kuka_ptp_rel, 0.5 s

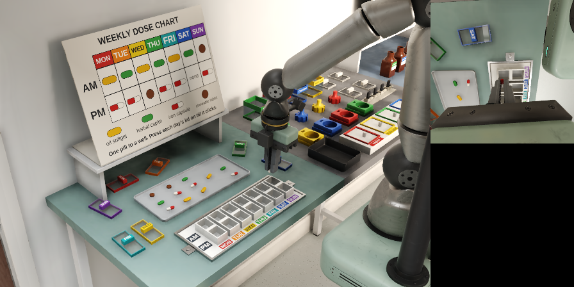R joints -30 -3 2 133 0 48 119, 312 170 921, 2 0 -100, -100 -6 -2, 7. Torso joints 420. Base. Camera -356 1006 1616, 62 -60 -51, -70 -72 -1

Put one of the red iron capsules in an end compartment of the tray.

PTP_REL {A1 -0.81, A2 -1.84, A3 1.89, A4 6.79, A5 0.80, A6 -4.76, A7 4.46}
GRIP(6.8)
